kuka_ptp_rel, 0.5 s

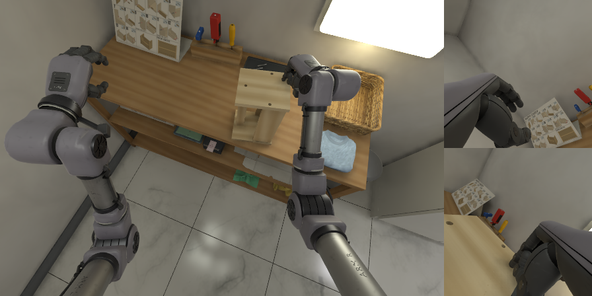R joints 39 0 88 15 -70 -10, 713 -221 1061, 34 15 -93, 91 20 37, 0, tips 21 44 80, 20 47 124, 5 44 74, -11 40 66, -27 37 59. L joints 23 9 131 6 -68 0, 582 293 1213, 74 4 -67, -67 9 -74, 36, tips 15 -21 124, 23 -72 125, 5 -73 125, -13 -72 122, -34 -74 110. Torso joints 481. Base. Head 0 66. Camera 221 0 1571, 41 0 -91, 0 -100 0

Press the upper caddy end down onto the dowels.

R: PTP_REL {A1 -0.99, A2 -0.27, A3 -0.06, A4 -0.15, A5 1.00, A6 -0.24}
R: SET_index({index_x 0.1, index_y 0.8, index_z 1.1})
L: PTP_REL {A1 -0.03, A2 0.24, A3 0.06, A4 0.11, A5 -0.03, A6 0.14}
L: GRIP(36.4)
